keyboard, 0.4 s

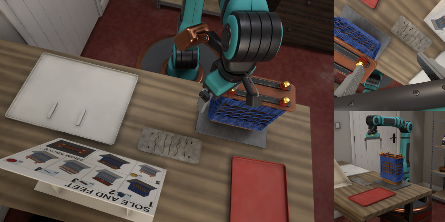R 162 520 277, 1 100 1, -81 1 -58, 110. Base. Camera 826, 4 91 40, 100 -5 0

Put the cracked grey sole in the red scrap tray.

> a44 f67 s37 q16
